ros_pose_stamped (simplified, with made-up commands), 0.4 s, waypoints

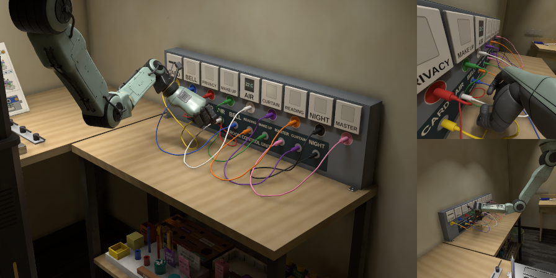R 724 170 879, 51 3 -86, 6 -100 0, 15, tips 23 32 129, 23 81 131, 8 52 89, -13 48 80. Camera -502 -1263 1620, 60 70 -39, 76 -66 0
pose: {position: {x: 0.7243, y: 0.1696, z: 0.8790}, orientation: {x: -0.963, y: -0.030, z: -0.267, w: 0.009}}
gripper: {position: 0.0151}
thumb: {thumb_x: 0.0229, thumb_y: 0.0325, thumb_z: 0.1291}
index: {index_x: 0.0229, index_y: 0.0809, index_z: 0.1305}
middle: {middle_x: 0.0080, middle_y: 0.0524, middle_z: 0.0893}
ring: {ring_x: -0.0135, ring_y: 0.0482, ring_z: 0.0796}

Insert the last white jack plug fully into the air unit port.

pose: {position: {x: 0.6468, y: 0.1644, z: 0.9231}, orientation: {x: -0.964, y: -0.030, z: -0.266, w: 0.008}}
gripper: {position: 0.0123}
thumb: {thumb_x: 0.0226, thumb_y: 0.0343, thumb_z: 0.1285}
index: {index_x: 0.0229, index_y: 0.0787, index_z: 0.1306}
middle: {middle_x: 0.0080, middle_y: 0.0524, middle_z: 0.0895}
ring: {ring_x: -0.0135, ring_y: 0.0486, ring_z: 0.0792}
